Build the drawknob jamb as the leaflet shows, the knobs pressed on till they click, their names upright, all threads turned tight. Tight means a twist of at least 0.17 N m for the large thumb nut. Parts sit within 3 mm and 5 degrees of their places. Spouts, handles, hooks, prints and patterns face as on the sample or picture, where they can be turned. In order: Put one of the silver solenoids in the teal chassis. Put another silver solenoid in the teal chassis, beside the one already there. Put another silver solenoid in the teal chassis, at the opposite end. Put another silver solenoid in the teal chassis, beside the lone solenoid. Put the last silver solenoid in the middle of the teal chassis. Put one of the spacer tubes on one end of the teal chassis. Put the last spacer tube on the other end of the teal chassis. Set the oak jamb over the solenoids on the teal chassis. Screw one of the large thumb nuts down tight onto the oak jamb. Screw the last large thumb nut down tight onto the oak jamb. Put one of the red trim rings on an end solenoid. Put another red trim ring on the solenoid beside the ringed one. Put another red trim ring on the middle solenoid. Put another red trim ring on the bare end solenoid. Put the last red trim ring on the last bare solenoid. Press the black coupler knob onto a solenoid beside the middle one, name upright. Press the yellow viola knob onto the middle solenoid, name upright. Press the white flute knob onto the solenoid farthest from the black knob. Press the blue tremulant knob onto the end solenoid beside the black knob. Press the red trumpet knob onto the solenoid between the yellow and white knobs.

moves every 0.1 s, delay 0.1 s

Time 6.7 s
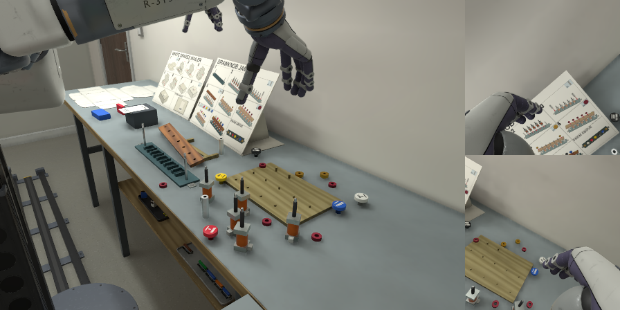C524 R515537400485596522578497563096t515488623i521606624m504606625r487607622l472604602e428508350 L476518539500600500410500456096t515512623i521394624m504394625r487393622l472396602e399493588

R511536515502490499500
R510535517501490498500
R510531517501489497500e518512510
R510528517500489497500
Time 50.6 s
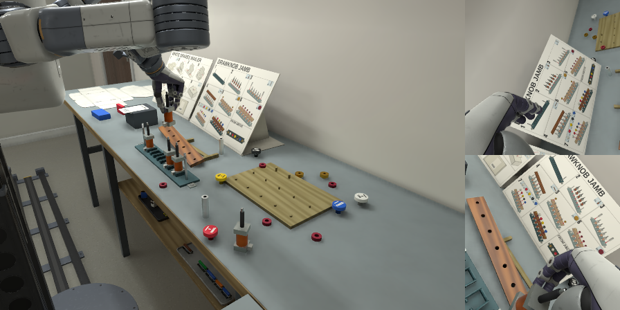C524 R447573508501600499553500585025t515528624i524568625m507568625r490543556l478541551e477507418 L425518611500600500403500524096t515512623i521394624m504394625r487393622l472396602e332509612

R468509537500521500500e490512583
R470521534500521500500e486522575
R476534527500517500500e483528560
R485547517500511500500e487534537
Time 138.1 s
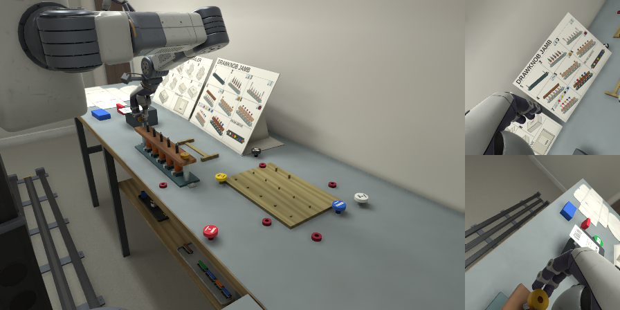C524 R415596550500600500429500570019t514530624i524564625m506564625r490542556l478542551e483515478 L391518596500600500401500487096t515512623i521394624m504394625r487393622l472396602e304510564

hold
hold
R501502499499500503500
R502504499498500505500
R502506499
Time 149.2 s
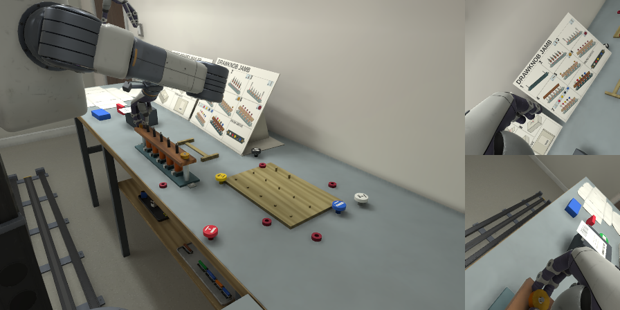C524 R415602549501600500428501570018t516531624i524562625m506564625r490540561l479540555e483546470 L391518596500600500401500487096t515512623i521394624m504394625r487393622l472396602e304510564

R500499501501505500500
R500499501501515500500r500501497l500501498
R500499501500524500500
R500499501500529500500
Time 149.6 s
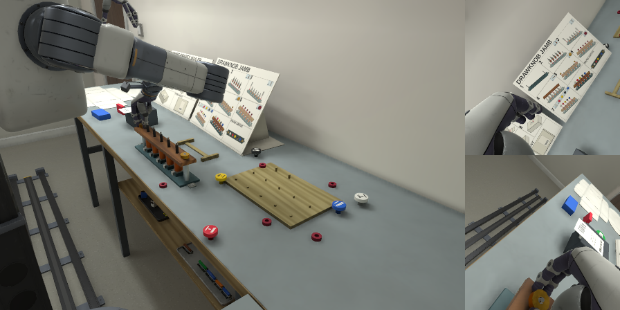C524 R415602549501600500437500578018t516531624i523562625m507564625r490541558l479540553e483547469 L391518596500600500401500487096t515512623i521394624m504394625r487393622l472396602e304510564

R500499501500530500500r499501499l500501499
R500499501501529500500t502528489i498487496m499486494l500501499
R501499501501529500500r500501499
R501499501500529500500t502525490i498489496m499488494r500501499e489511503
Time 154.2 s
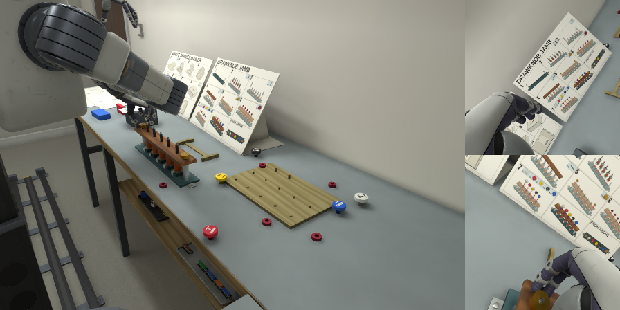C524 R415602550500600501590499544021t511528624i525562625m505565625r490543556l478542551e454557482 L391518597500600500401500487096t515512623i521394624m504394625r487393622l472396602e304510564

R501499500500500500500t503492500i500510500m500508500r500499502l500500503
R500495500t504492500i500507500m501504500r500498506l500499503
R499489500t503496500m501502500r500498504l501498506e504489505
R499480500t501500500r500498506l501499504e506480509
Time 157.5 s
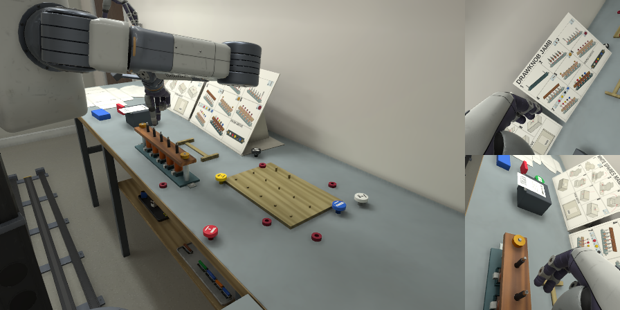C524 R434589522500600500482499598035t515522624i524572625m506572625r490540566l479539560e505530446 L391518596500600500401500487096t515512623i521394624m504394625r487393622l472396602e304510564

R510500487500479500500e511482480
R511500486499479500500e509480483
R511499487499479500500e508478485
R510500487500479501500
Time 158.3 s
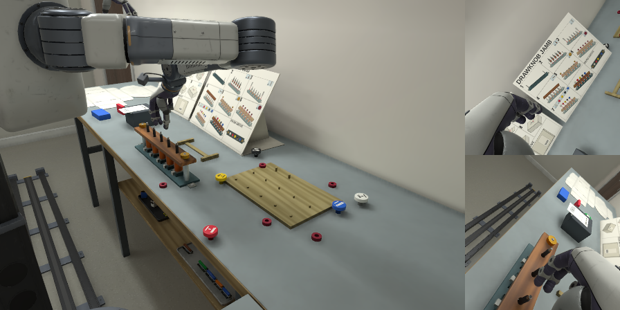C524 R442589512499600500433500574035t515522624i524572625m506572625r490540566l479539560e510518434 L391518596500600500401500487096t515512623i521394624m504394625r487393622l472396602e304510564

R510500486500479500500
R509500486500479500500
R510501486500478500500
R510500487500478500500
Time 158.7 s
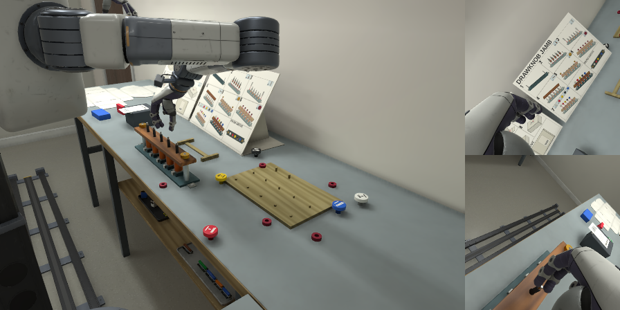C524 R445589507499600500417499555035t515522624i524572625m506572625r490540566l479539560e511519430 L391518596500600500401500487096t515512623i521394624m504394625r487393622l472396602e304510564

R510501487499479500500
R510500486500479500500
R510501486500479500500
R510500486500479500500e500501500
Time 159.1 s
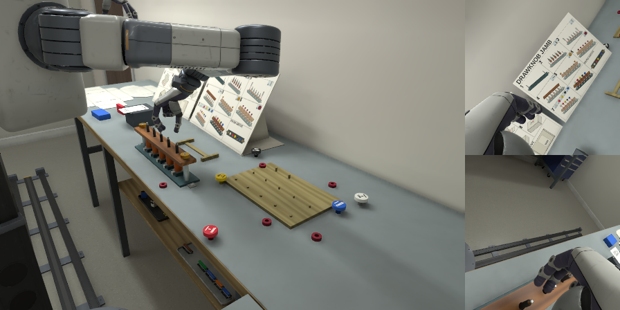C524 R449589502499600500405499530035t515522624i524572625m506572625r490540566l479539560e511522428 L391518596500600500401500487096t515512623i521394624m504394625r487393622l472396602e304510564

R510501487500479499500e500499502
R510501487500479499500e500499502
R510501487500479500500e499500504
R510501486499479500500
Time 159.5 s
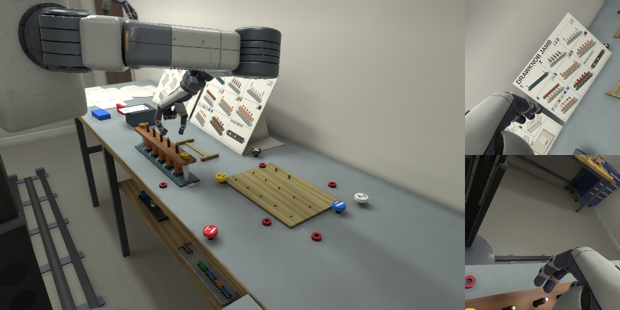C524 R454589496500600500400500499035t515522624i524572625m506572625r490540566l479539560e511523428 L391518596500600500401500487096t515512623i521394624m504394625r487393622l472396602e304510564

R510501486499479500500
R510501486500479500500
R510502487500479500500
R510502486500479500500
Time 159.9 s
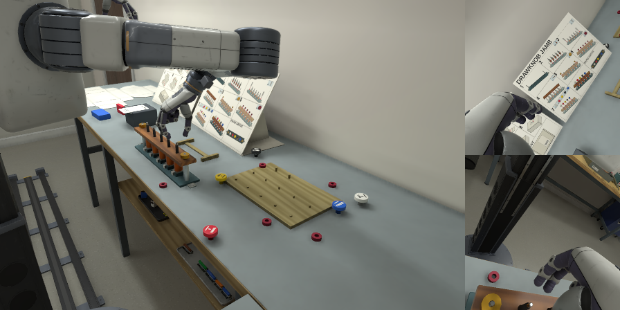C524 R457589491500600500403499474035t515522624i524572625m506572625r490540566l479539560e511523429 L391518596500600500401500487096t515512623i521394624m504394625r487393622l472396602e304510564

R510503486499480500500
R511504486500481500500
R510510486500485499500e500500500
R509514487500491499500e500501498
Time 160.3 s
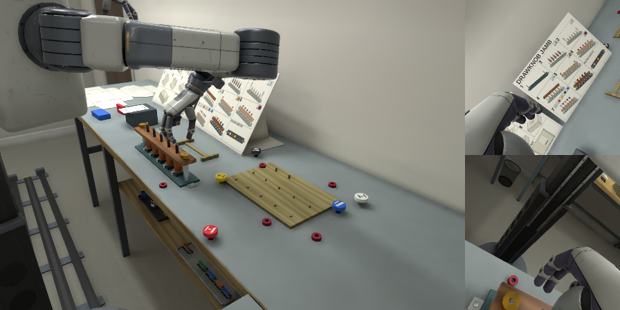C524 R461590486499600500414499449035t515522624i524572625m506572625r490540566l479539560e511524430 L391518596500600500401500487096t515512623i521394624m504394625r487393622l472396602e304510564

R506511491499496499500
hold
R501501500500500500500
hold
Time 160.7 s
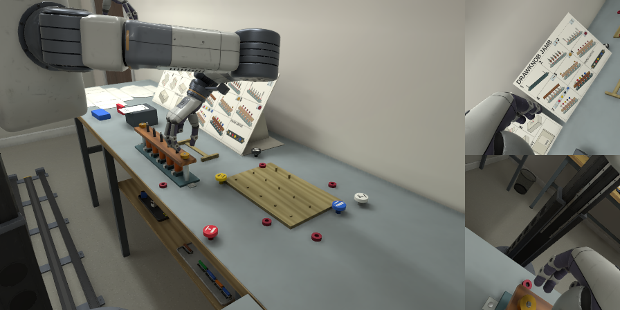C524 R463594482500600499419500442035t515522624i524572625m506572625r490540566l479539560e511524429 L391518596500600500401500487096t515512623i521394624m504394625r487393622l472396602e304510564

hold
R499505500
R499510499
R499515499
R500516500501500500500
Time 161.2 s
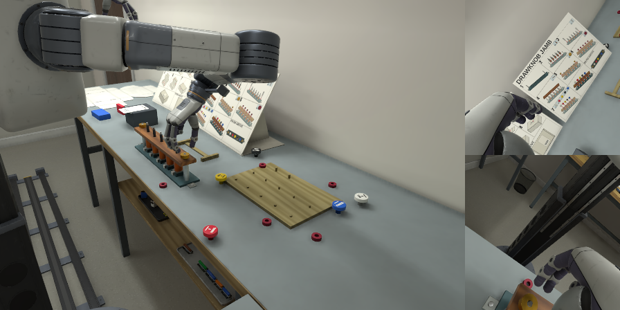C524 R463596482500600500418500442035t515522624i524572625m506572625r490540566l479539560e511525429 L391518596500600500401500487096t515512623i521394624m504394625r487393622l472396602e304510564

R500515500
R500511500
R500506500
hold
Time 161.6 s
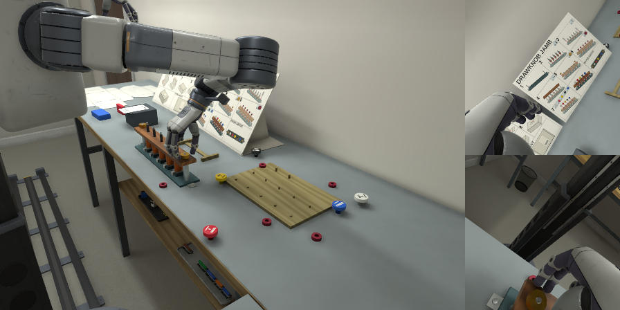C524 R463601482500600500418500442035t515522624i524572625m506572625r490540566l479539560e510528429 L391518596500600500401500487096t515512623i521394624m504394625r487393622l472396602e304510564

hold
hold
R500500500500499500500t500511500i500490500m500489500
hold
Rt500511500i500489500m500488500
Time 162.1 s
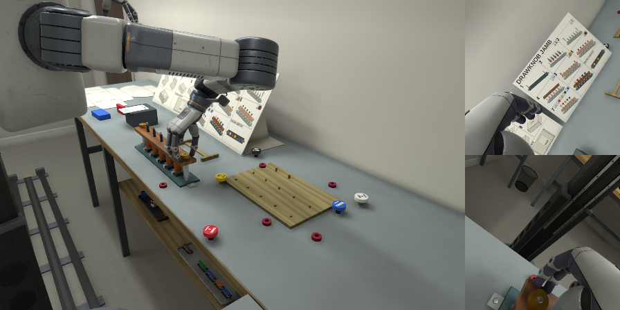C524 R463602482500600500419500442026t515526624i524567625m506567625r490540566l479539560e510528429 L391518596500600500401500487096t515512623i521394624m504394625r487393622l472396602e304510564

Rt501505499i499499500m500498499
R500500500t502519493i498493497m500493495r500501498l500500498
Rt504532485i497487494m499487492r500500497
Rt504534484i498484494m499484492l501500497
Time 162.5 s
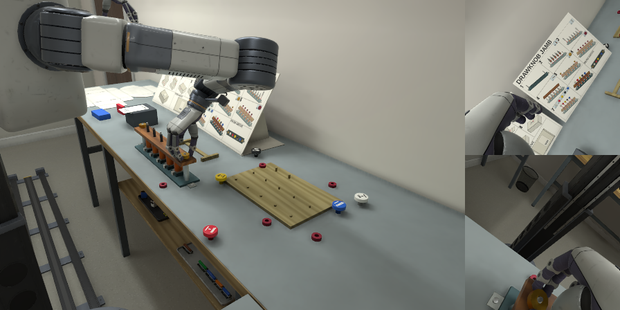C524 R463602482500600501419500441019t515530624i524564625m506564625r490540565l479539559e510528429 L391518596500600500401500487096t515512623i521394624m504394625r487393622l472396602e304510564

R499499499t504534485i497482494m499483493r500500497
Rm500483493r500500497l501501497
hold
Rr500500497l500500498
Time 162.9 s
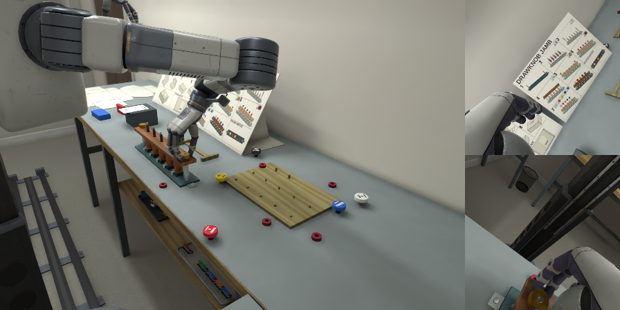C524 R463602482500600500419500441018t515530624i523563625m505563625r490540561l479540555e510528429 L391518596500600500401500487096t515512623i521394624m504394625r487393622l472396602e304510564

R499499499500504500500t504534484l500500498
R499499499500512500500
R499499499500518500500r500501498l500501498e503498485
R499499500500521501500
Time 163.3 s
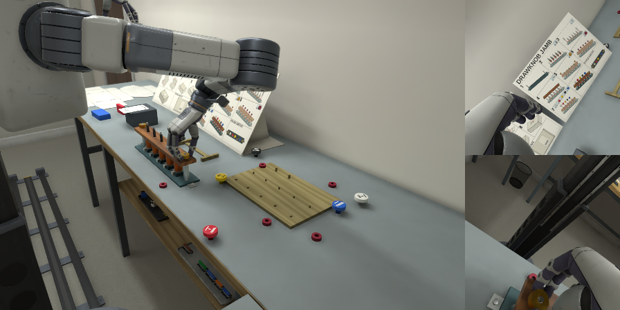C524 R463602482500600500414500449017t513531624i523563625m506563625r490540559l479540553e510528428 L391518597500600500401500487096t515512623i521394624m504394625r487393622l472396602e304510564

R499499500500522501500
R499499501500522500500r499501498l500501499
R499499501500522500500t511534484
R499499502501522500500
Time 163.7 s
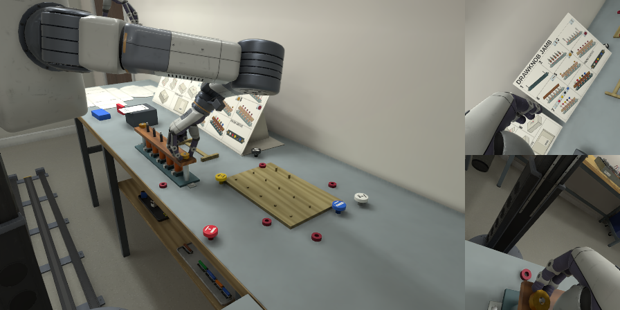C524 R463602481500600500402500478017t508531623i523562625m506563625r490542556l478541552e511528419 L391518596500600500401500487096t515512623i521394624m504394625r487393622l472396602e304510564

R499499501501520500500t514534485r500502499l500501499e501497483
R499499501501515500500
R499499501500510500500
R500499501500508500500t517534485m499483492
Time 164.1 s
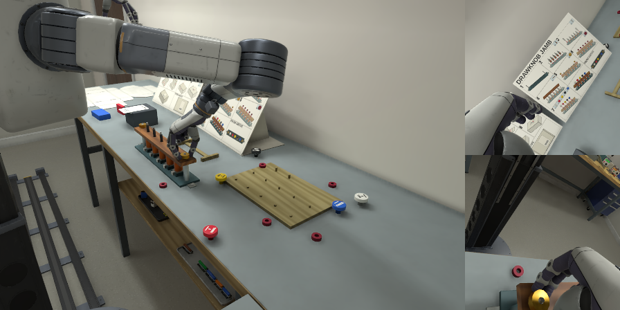C524 R463602482499600500400499498016t507532623i523562625m506563625r490543556l478542551e512528414 L391518596500600500401500487096t515512623i521394624m504394625r487393622l472396602e304510564

R500499501500508500500
R500499501501508500500t519534485
R500499501500508500500
R500499501500508499500t520534484
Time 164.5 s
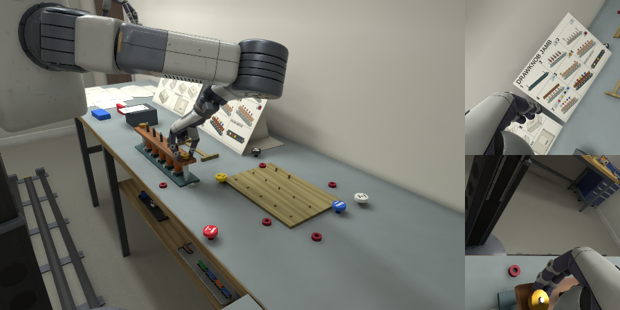C524 R463602482499600500400499507015t506532623i524561625m507563625r490543556l478542551e512528411 L391518596500600500401500487096t515512623i521394624m504394625r487393622l472396602e304510564

R500499501500508499500
R500499500501508500500t521535483m498482491
R500499500500508500500
R500500500500498500500
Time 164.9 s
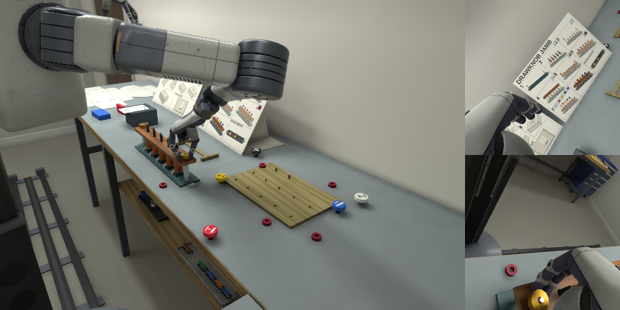C524 R463602482499600500401499516016t507532623i524562625m507563625r490543556l478542551e511528409 L391518596500600500401500487096t515512623i521394624m504394625r487393622l472396602e304510564

Rt522535483i497484493
R500500500500497500500
hold
hold
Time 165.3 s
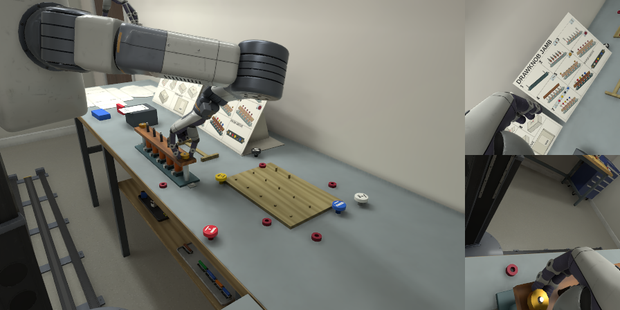C524 R463602482499600500401499512016t509531623i524562625m507563625r490543556l478542551e511528410 L391518597500600500401500487096t515512623i521394624m504394625r487393622l472396602e304510564

Rt515524491i498489496m499489495
R499499499500500500500t504506499i499497499m500497499
R499499499500501500500t500498500i500502500m500501500
Rt501496500i500504500m500503500
Rt502493500i500507500m500507500r500499501l500499501
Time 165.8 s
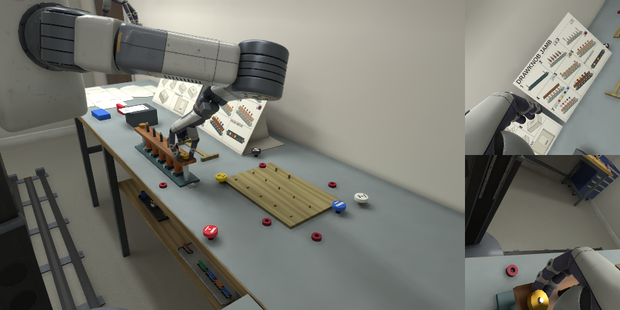C524 R463602482499600500401499513019t507529623i524563625m507564625r490543556l478542551e511528410 L391518597500600500401500487096t515512623i521394624m504394625r487393622l472396602e304510564

R500498499500500500500t506491500i500510500m500510500r500498504l500498503
R500494499t507492501i500506501m500506501l501498505
R500488500t505497501r500498506l501497504
R500480500r500500504l501499505
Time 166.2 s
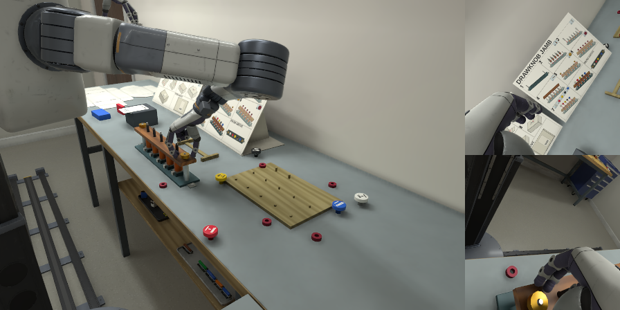C524 R463601481499600500401499513037t513520624i524572625m507573625r490541559l478540554e512528409 L391518596500600500401500487096t515512623i521394624m504394625r487393622l472396602e304510564

R500475500r500500503
R500474500t501501500r500500502
R500478500r500500502l500500502e501488499
R500486500r500500502
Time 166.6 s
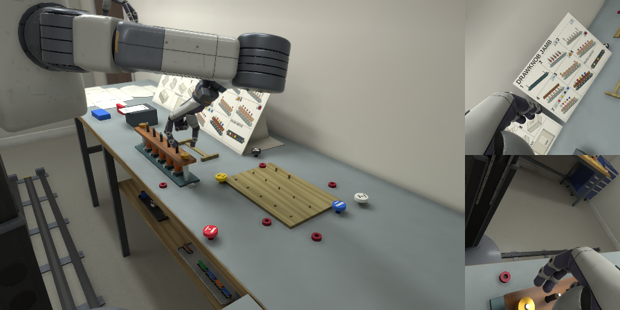C524 R463591482499600500401499513036t515521624i524572626m507572626r490541563l479539558e512524407 L391518596500600500401500487096t515512623i521394624m504394625r487393622l472396602e304510564

Rr500500502
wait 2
Ri500502500m500499499
Rt500493502i498510502m499491495
Rt500481502i496522502m498475477
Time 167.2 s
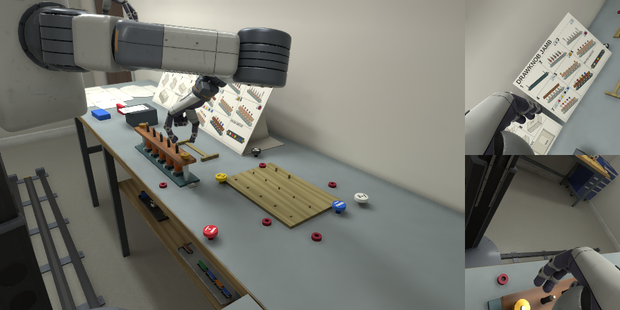C524 R463589482499600500401499513036t515521624i524573626m507572625r490541566l478539560e512522407 L391518596500600500401500487096t515512623i521394624m504394625r487393622l472396602e304510564

Rt500472499i494527499m499475462
Rt500474497i496523496m499483461
Rm500493471
Ri498507497
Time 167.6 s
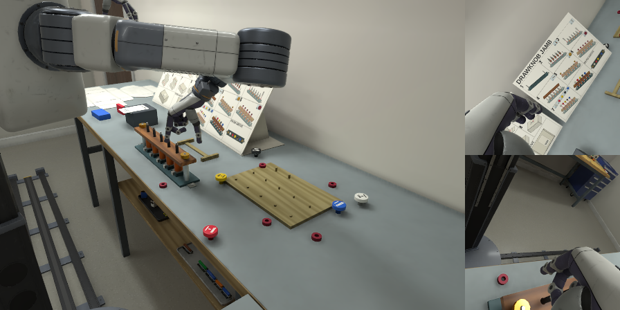C524 R463589482499600500401499513061t515496625i519598626m505545589r490541566l478539560e512522407 L391518596500600500401500487096t515512623i521394624m504394625r487393622l472396602e304510564

Ri497503498m501499494
Rm501500498
hold
hold
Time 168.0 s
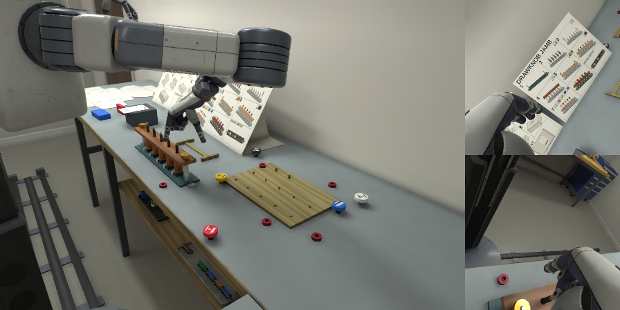C524 R463589482499600500401499513069t515488623i516601625m506543575r490541566l478539560e512522407 L391518596500600500401500487096t515512623i521394624m504394625r487393622l472396602e304510564

R508502493t500511501i499489500
R518504486
R530507477t500514501
R538510471500501499500t500510496i500491489
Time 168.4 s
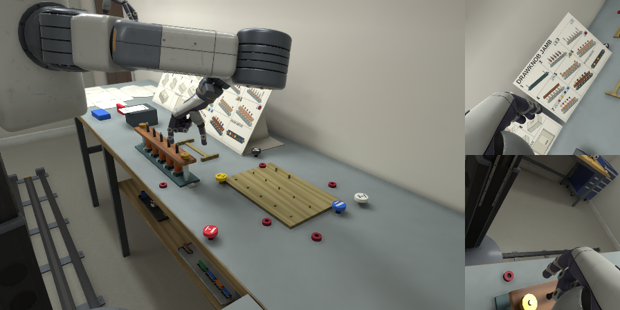C524 R467590478499600500401499513054t515498624i515591626m507543575r490541566l478539560e512522404 L391518597500600500401500487096t515512623i521394624m504394625r487393622l472396602e304510564

R544513466500502499500t500512489i501488482
R546514464500502500500t501513483i501490484e492496464
R546514463500502500500t501509486i502491491
R546514464500502500500t501511492i500497498
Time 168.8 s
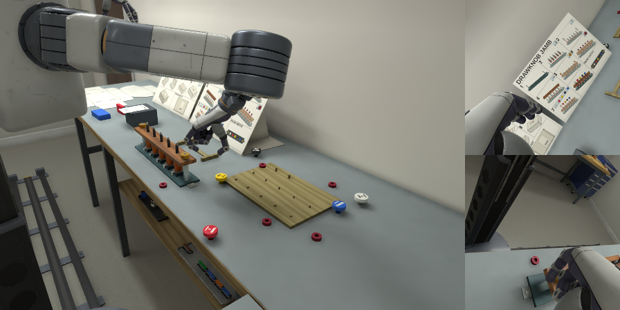C524 R483595465499600500401499515032t516513612i516578609m507543575r490541566l478539560e509522390 L391518596500600500401500487096t515512623i521394624m504394625r487393622l472396602e304510564

R547514464499502500500t500504497i500496499
R547515464499502500500t500503499i500497500
R547514464500502499500t500500499i500498499m500500499
R546514464500502499500t500507498i501492497m500500497r500500498l501500498
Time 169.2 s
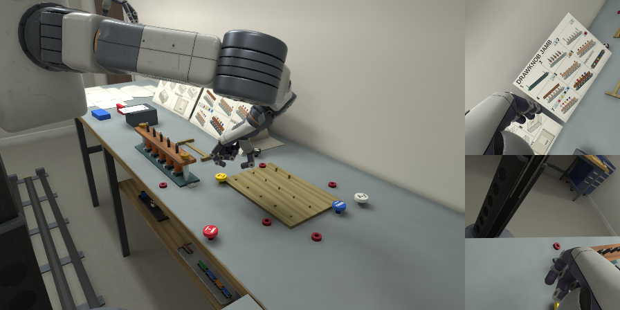C524 R504601449499600500402499518023t516520607i517572608m507543575r490541566l478539560e505522378 L391518596500600500401500487096t515512623i521394624m504394625r487393622l472396602e304510564

R546514464500502499500t500502499i500497499m500500499r500499500l501500500
R546515464499502499500t501509498i502490497m500500498r500500498l500500498e498499496
R547514464499502499500t500499501i499503502m500500502r500500502l500500501e501500502
R547514464500502500500t500499501r500500501e502502505
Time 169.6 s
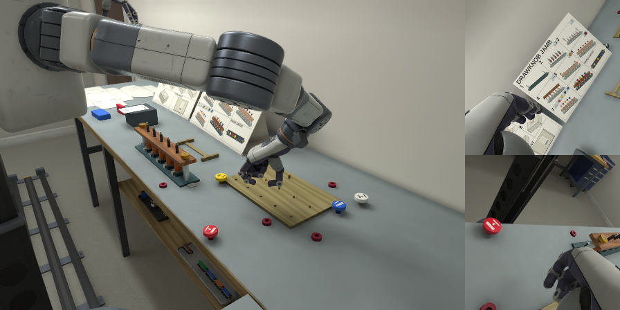C524 R519606437500600500402500521014t517526605i518565605m507543573r490540564l479539558e504522376 L391518596500600500401500487096t515512623i521394624m504394625r487393622l472396602e304510564

R546515464500502500500
R546516464
R545517466499502499500
R541519469
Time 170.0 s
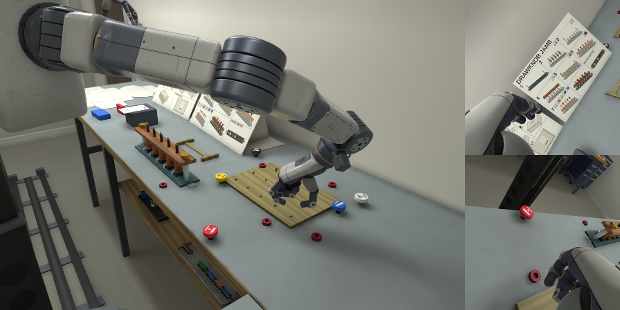C524 R537612422500600501403499523019t516523606i517571608m507543575r490540566l479539560e505524379 L391518596500600500401500487096t515512623i521394624m504394625r487393622l472396602e304510564

R531521477
R520521485
R510515493
hold
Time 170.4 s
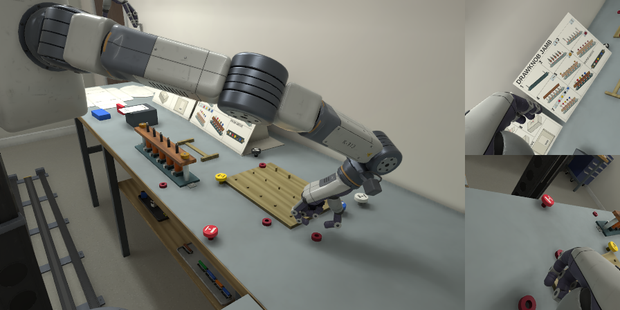C524 R548619414500600500403500524019t516523606i517571608m507543575r490540566l479539560e507531388 L391518596500600500401500487096t515512623i521394624m504394625r487393622l472396602e304510564

hold
hold
R500500500500501500500
hold
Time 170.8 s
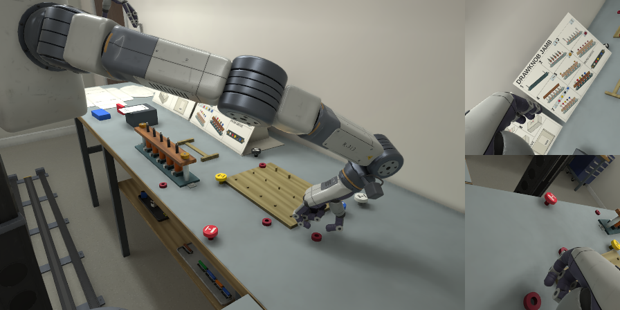C524 R548620413500600500403500524019t516523606i517571608m507543575r490540566l479539560e507533390 L391518596500600500401500487096t515512623i521394624m504394625r487393622l472396602e304510564

hold
R500507501
R499514500500501500500
R499518500
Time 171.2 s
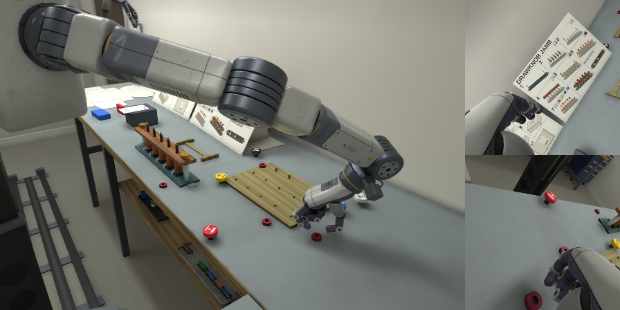C524 R548622413500600500403500525019t516523606i517571608m507543575r490540566l479539560e507533391 L391518596500600500401500487096t515512623i521394624m504394625r487393622l472396602e304510564

R500515500
R500509500
hold
hold
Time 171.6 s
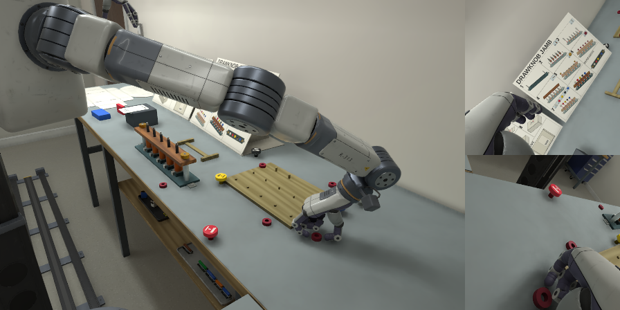C524 R548627413500600500403500526019t516523606i517571608m507543575r490540566l479539560e507537394 L391518596500600500401500487096t515512623i521394624m504394625r487393622l472396602e304510564

hold
R501500500500499500500t501505500i501495500
hold
Ri501495500
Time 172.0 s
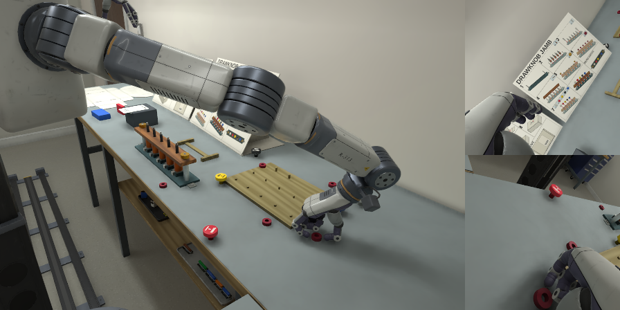C524 R548627413500600500403500525016t517525606i517569608m507543575r490540566l479539560e507538394 L391518596500600500401500487096t515512623i521394624m504394625r487393622l472396602e304510564

Ri500495500
Rt500501500i500495500
Rt500497500i500499500
R500500499t500500499i500498499m500500499l500500499
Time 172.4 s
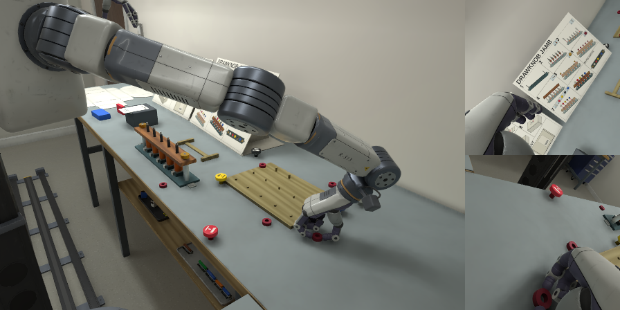C524 R548627413500600500403500525010t517528606i518563608m507543575r490540566l479539560e507538394 L391518596500600500401500487096t515512623i521394624m504394625r487393622l472396602e304510564

Rt501504498i501496498m500500497r500500497l500500497
Rt501507498i501493497l501500497
Rm500500497r500500497
Rt500505499m500500497r500500497l501501497
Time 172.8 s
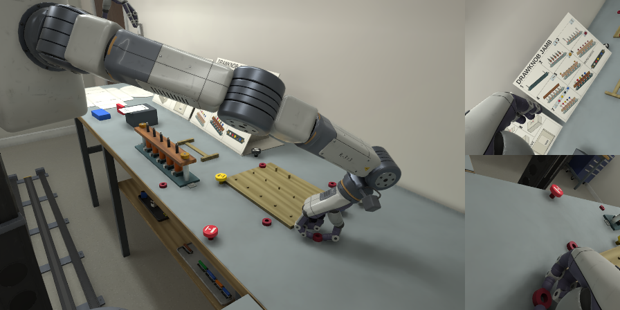C524 R548627413500600500403500525009t518529606i518562607m507543572r490540563l479539557e507538394 L391518596500600500401500487096t515512623i521394624m504394625r487393622l472396602e304510564

R499496500m500500497e502494498
R499489501i501493497m500500497r500500497
R494484506m500500497r500500497l500500498
R483482514
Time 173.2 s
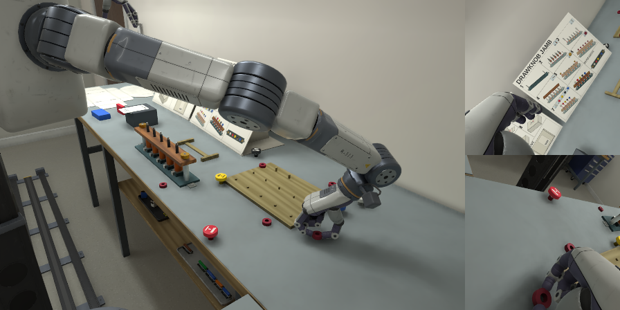C524 R548624413500600500403500525008t518530607i518562608m507543568r490540560l479540554e507536393 L391518596500600500401500487096t515512623i521394624m504394625r487393622l472396602e304510564

R471482524m500500497r500501497l500500498
R462482532
R457482537t499505497m500500497l500501499
R455483539e497485486
